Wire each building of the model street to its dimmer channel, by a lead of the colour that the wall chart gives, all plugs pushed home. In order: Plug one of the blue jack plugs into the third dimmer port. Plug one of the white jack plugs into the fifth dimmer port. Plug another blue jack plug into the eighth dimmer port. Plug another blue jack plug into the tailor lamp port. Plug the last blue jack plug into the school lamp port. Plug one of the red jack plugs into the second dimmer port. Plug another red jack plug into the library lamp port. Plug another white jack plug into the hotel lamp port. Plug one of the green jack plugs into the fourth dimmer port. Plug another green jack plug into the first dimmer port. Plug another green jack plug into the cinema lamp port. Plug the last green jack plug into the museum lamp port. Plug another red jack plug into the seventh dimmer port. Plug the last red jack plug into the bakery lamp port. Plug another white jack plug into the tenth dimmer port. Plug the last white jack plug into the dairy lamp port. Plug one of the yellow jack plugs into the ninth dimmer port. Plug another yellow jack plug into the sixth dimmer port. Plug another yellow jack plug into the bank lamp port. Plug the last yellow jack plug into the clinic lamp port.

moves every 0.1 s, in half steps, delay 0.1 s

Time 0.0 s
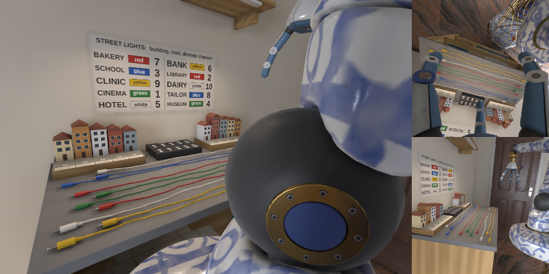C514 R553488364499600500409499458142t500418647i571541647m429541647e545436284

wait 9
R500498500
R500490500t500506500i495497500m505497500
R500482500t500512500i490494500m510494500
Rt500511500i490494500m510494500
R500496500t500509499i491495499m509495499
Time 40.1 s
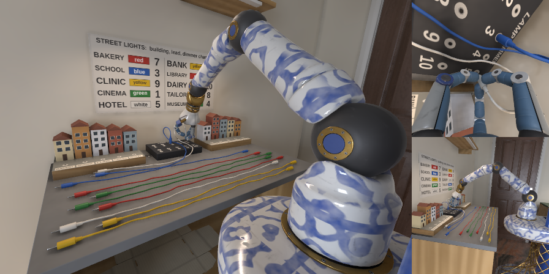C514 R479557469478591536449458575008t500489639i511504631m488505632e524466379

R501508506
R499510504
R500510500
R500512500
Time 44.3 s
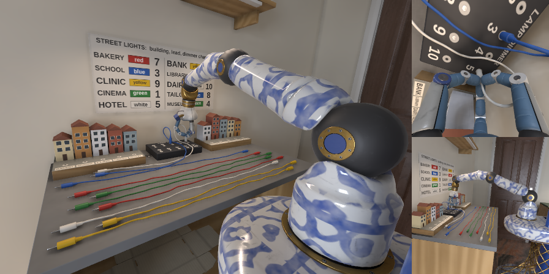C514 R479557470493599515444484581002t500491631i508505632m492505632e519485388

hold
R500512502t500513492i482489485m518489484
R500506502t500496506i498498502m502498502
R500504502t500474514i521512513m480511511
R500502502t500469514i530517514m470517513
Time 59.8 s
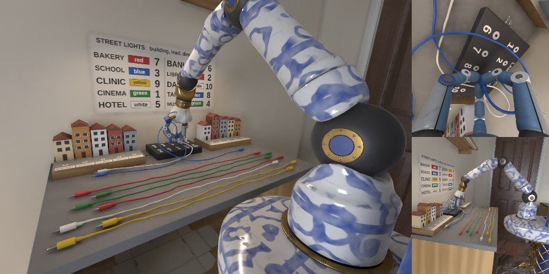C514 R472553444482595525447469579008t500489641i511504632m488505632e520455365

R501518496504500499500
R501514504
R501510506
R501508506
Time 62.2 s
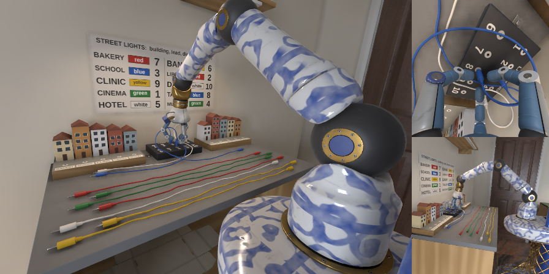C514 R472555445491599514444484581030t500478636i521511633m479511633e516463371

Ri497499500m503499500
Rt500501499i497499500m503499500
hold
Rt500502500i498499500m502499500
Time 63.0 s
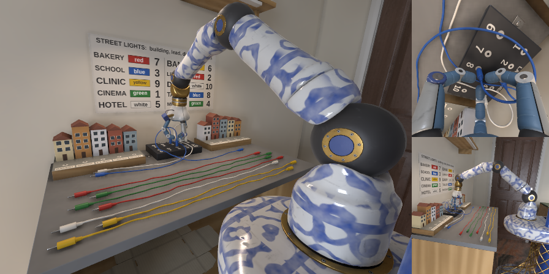C514 R472554445494599510444488582018t500483633i515509633m485508633e515465372

Rt500504500i496497500m504498500
R500500500t500504500i496497500m504498500
R500502500t500505500i496498500m504497500
R500504500t500505500i495498500m504497500
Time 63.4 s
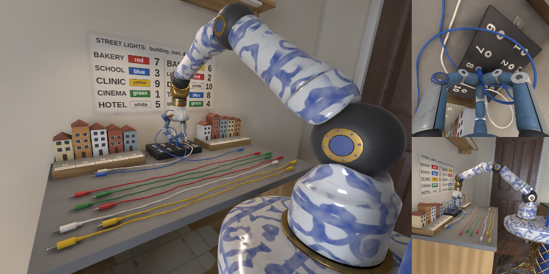C514 R472554445494599510444488582008t500488633i510506633m489506633e515465372

R500508500t500505500i495498500m505497500
R500510500t500501499i499499499m501500499
R500516500t500507495i491494492m510495492
R500522500t500513491i483490485m517490485
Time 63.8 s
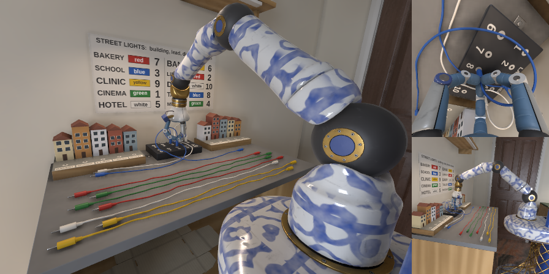C514 R472555445494599511444488582003t500492632i508505632m492505632e515465373

R500522500t500516488i479487480m521487480
R500524502498500500500
hold
hold
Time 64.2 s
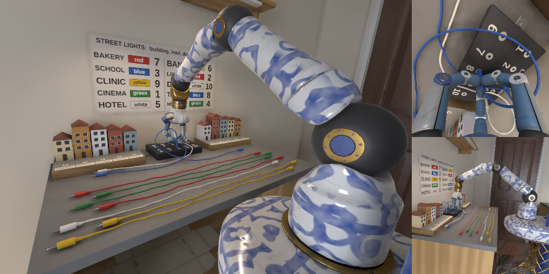C514 R472557445493599510444488582002t500492632i508506632m492505632e515466373

R500510502i479487481m521487481
R500506502t500509493i486491487m514491487
R500502502t500496499i500499496m501499496
R500498502t500487501i510505500m490505500
R500492502t500486501i512507501m488507501
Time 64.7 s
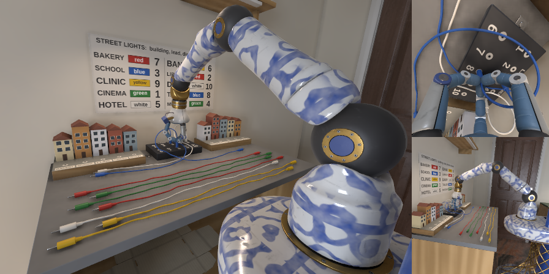C514 R472557445494599510444488582003t500491631i508505632m492505632e515466373

R500484500i512507502m488507502
R500474500t500496500i505503501m495503501
R500462500500498500500
R504436501500494498500t500501500
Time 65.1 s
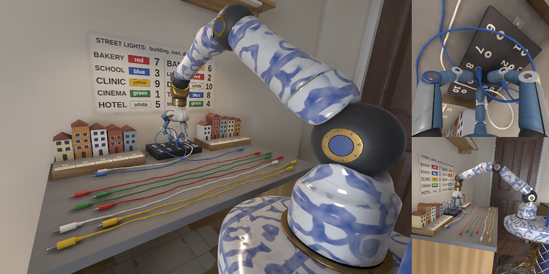C514 R472553445494599510444488582030t500477632i520512632m480511632e515465373

R514416501501486494500m501500500
R548426507502468488500
R585454513503450482500
R605480517502440480500
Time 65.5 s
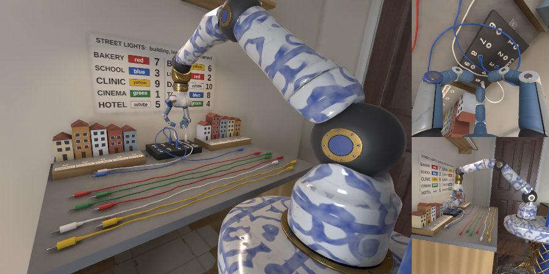C514 R476539445496599511433490574028t500478632i520511632m481511632e519460370

R611492516500438480500
R611498516500438478500
R611502518498438477500
R611512516496438477500
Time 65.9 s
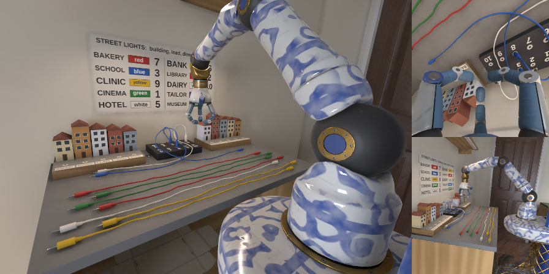C514 R499536449505599512407500537028t500478632i520511632m481511632e529454370

R611522518496438477500
R609536516494440477500
R605550515492440476500
R597562516492444478500
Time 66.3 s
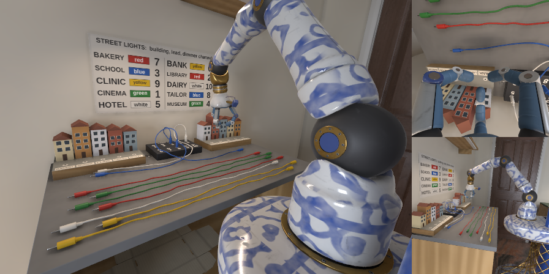C514 R523541453515598514402516492028t500478632i520511632m481511632e538452371

R585568513491452480500
R567560510493462484500
R548546507496472489500
R528530503497484491500
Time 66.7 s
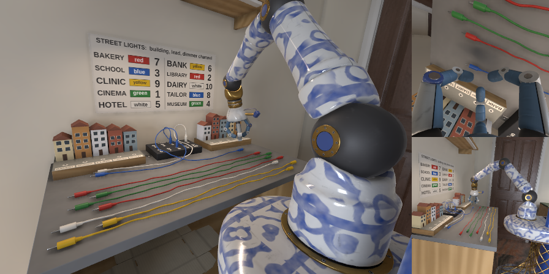C514 R541554456523596514414527456028t500478632i520511632m481511632e543455376

R514514503499492496500
R506504501
hold
R500500500
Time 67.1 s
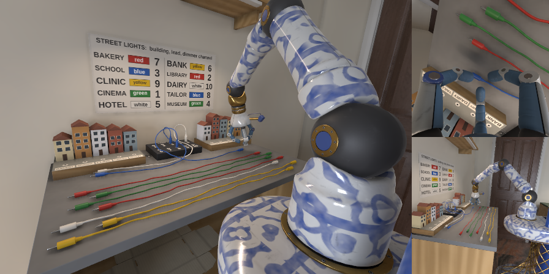C514 R546558456525596515419529449028t500478632i520511632m481511632e544457378

hold
hold
hold
R500498502502504500500t500494500i505503500m495503500
R499494504506508501500t500489501i510505502m490506502
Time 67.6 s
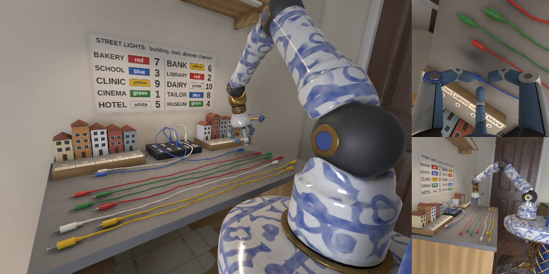C514 R546558456525596515418529450030t500477632i520512632m480512632e544457378

R501490506510516502500t500486506i514508509m486508509
R503486509514524502500t500484514i515509514m484509514
R504482511518530503500t500488512
R504480513520532504500
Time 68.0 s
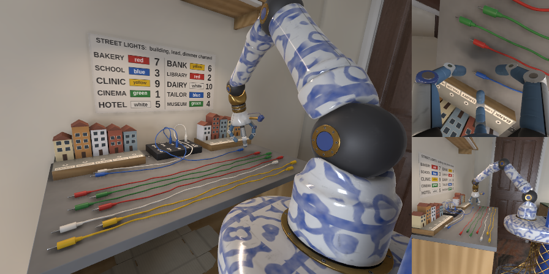C514 R546556458526595520412532464066t500460643i536521644m464521644e543456377

R504480513520532504500t500496502
R501480514519534506500t500499500
R502480513519534506500t500499500
R504480513519532506500
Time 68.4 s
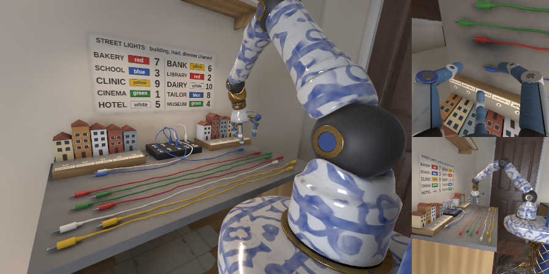C514 R547551461529592527405531495074t500455647i539523647m461523647e539454374

R504480513521532506500
R503480515521532508500
R502480513521530508500
R504482513521530508500
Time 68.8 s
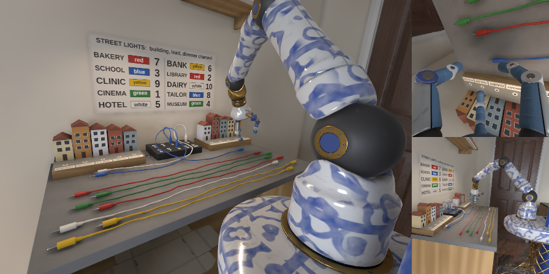C514 R548547464531589533405526519074t500455647i539523647m461523647e537453372

R503488515521530510500
R499498518519528509500
R494526519513520506500
R488550520508508503500
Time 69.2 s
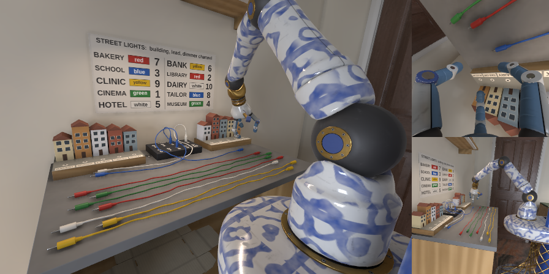C514 R548547468533586538411515543074t500455647i539523647m461523647e533455372

R491556515
R495548505
R500540498500500500500
R505534493
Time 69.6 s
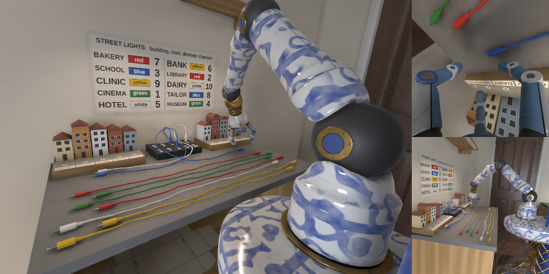C514 R546557470533586539411514544074t500455647i539523647m461523647e530460376

R511520482
R517504475
R519498475
R516500480
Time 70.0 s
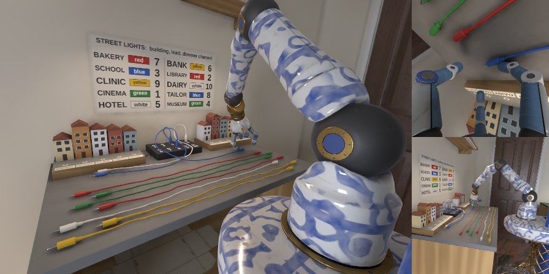C514 R549560466533586539411514544074t500455647i539523647m461523647e529459376

R508500489
hold
hold
hold
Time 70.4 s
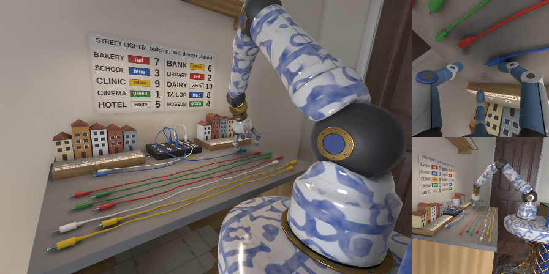C514 R551560464533586539411514544074t500455647i539523647m461523647e530458374

hold
R500494500t500506494i495497494m505497494
R502486500t500510490i490494488m510494488
R502474500t500512487i490494487m511494487e498492489
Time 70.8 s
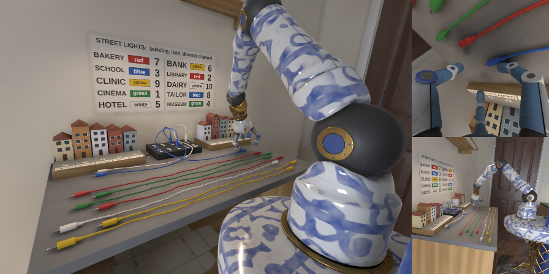C514 R551560464533586539411514544066t500459644i535521644m464521644e530458374

R500470500t500511491i491494491m509494491e500488488
R496480497496494497500i491495496m509495496
R497494495491486494500i492495499m508495499
R495502493483474491500t500503499i495497500m505497500
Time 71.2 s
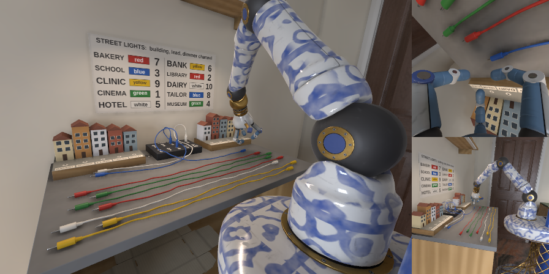C514 R550555464533586538410516541038t500472633i523513633m477513633e531455372

R492504490476462487500t500504500m503498500
R488506486472452487500t500498501
R487506483468446486500t500502498i494496497m506497497
R487506483468444488500t500503500i499500500m501500500
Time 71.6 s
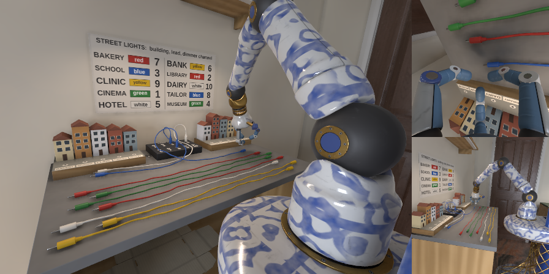C514 R548556461530590532405529508031t500473633i520511633m481511633e535455374

R486506485469444490500t500504499i497499499m502499499
R486506485471444491500t500506498i495497497m505497497
R488506486473450493500t500501500i502501501m498501501
R490506488478458496500t500500501
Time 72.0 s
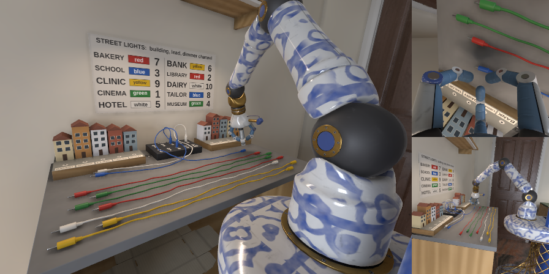C514 R545558458526594523413533463021t500479631i515509630m485509630e541455376

R494504491484468497500
R497502493490480498500
R496500497494490499500
hold
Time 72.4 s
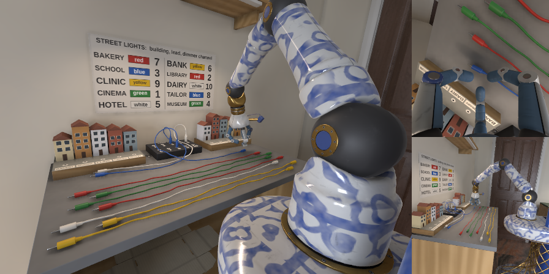C514 R544559456523596518424530442027t500478633i519511633m481511632e545456377

R500500500
hold
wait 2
R505510505500496500500
R510522512500492500500
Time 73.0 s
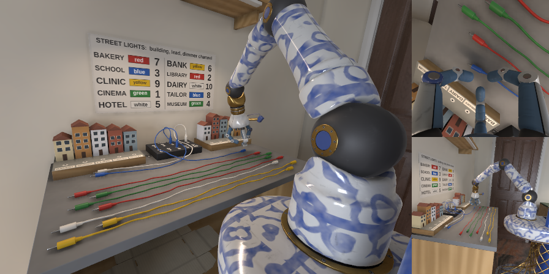C514 R544559456523596518425529441027t500478633i519511633m481511633e545456378

R513532517500488500500
R513538517502488500500
R510536512502490500500
R507528507
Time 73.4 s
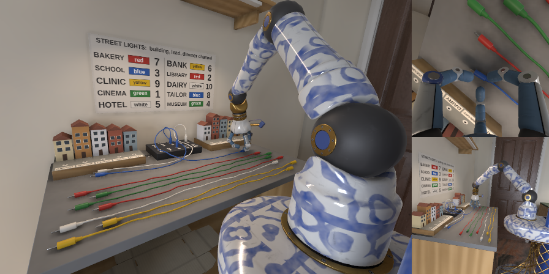C514 R547566459522596520429529436027t500478633i519511633m481511633e546459381

R503518505
R502514502
hold
hold
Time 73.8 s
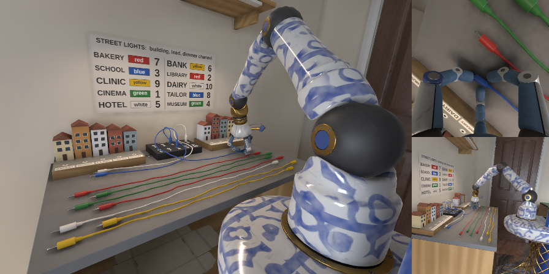C514 R547569460521596520430530435027t500478633i519510632m481510632e546461383

R500504500
Rm499501501
hold
Ri501502501
Rt500503500i498500501m502500501
Rt500505500i496499501m504498501
Rt500505500
Rt500499500i496498501m504498501
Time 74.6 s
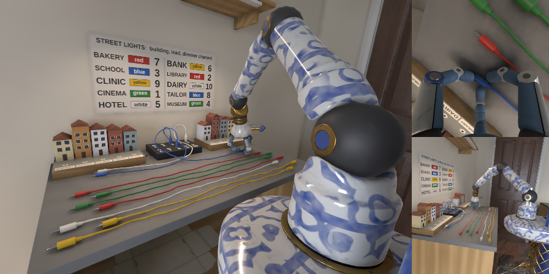C514 R547569460521596520430530435022t500481633i516509632m484509632e546461383

Rt500498500i496498500m504498500
Ri496498500m505498500
R500502500i496498500m505498500
Rt500501500i500501500m501500500
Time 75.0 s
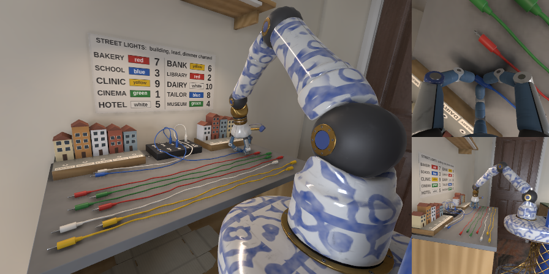C514 R547570460521596520430530435016t500480632i513507632m487507632e546461383

Rt500507496i492496494m508496494
Rt500513492i485492487m515492487
Rt500516490i480489483m520489482
Rt500514491m519490483
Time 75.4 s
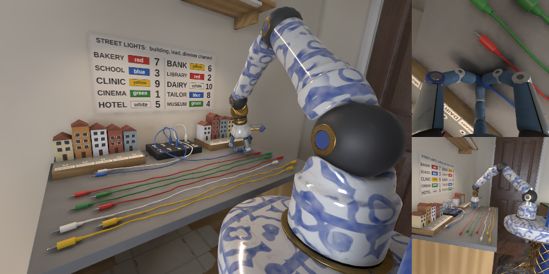C514 R547570460521595520430530435012t500483630i511506631m489506631e546461383

Rt500513493
hold
hold
Ri481491484
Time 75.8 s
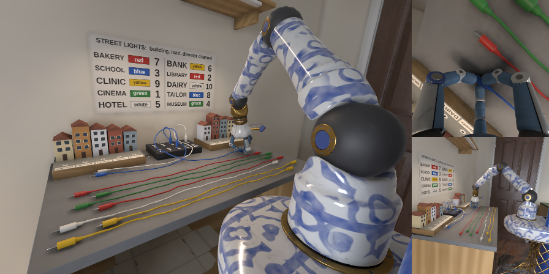C514 R547570460522595521430530435011t500484631i511505631m489505631e546461383

hold
R500496500
R500488500
R500476500
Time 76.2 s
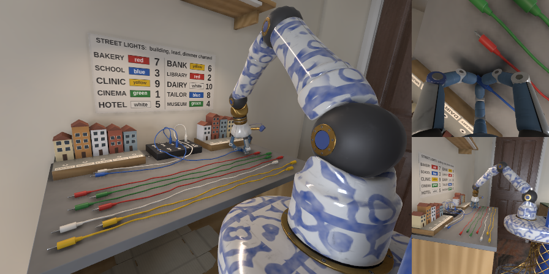C514 R547569460522595520430530435010t500484631i511505631m489505631e547461383

R500468500
R500466498
R500468500
R500476500
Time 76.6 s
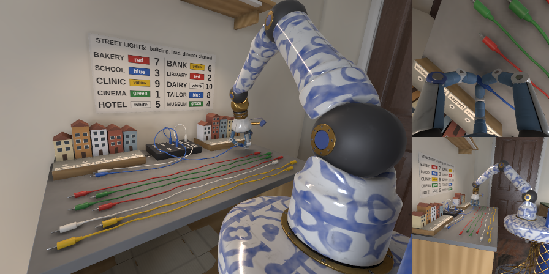C514 R547563460521595521430530435010t500484631i511505631m489505631e547459381

R500486500
R502492500t500512491i481492483m520492483
hold
hold
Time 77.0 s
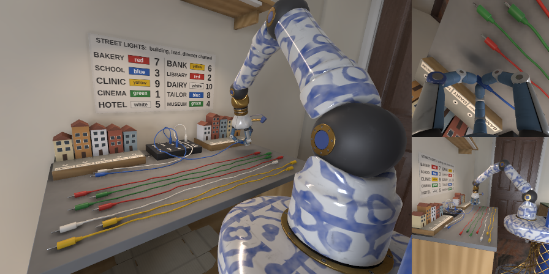C514 R547560460521596521430530435010t500484631i511505631m489505631e548457379

hold
Rt500507507i487494490m515494489
hold
hold
Rt500506501i485496489
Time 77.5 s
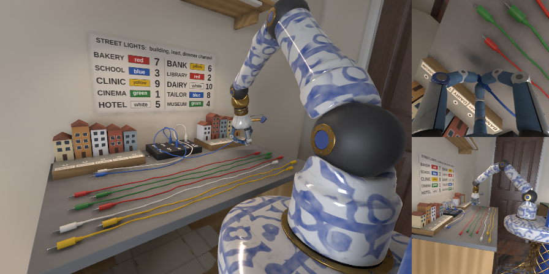C514 R547560460521596520430530435009t500487638i512505632m489505632e548457379

Rt500506499
Rt500506498m515495489
hold
hold
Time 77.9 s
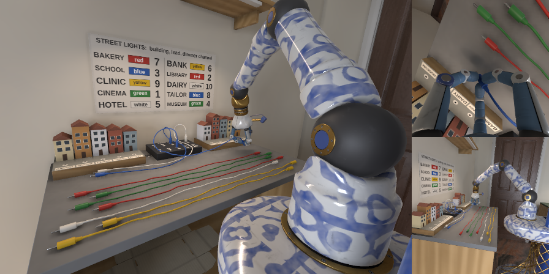C514 R547560460521596520430530435008t500488640i512505632m489505632e548457379

hold
R499490504501506504500
R499476508503512507500
R497456516508524514500
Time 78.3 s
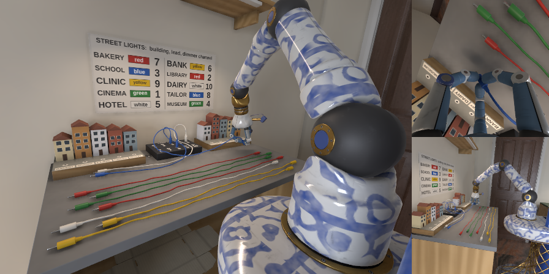C514 R547559461520596520428529437008t500489640i512505632m489505632e548457379

R498438524511536520500
R497432530511546526500
R496432534511552530500
R496442536511554530500
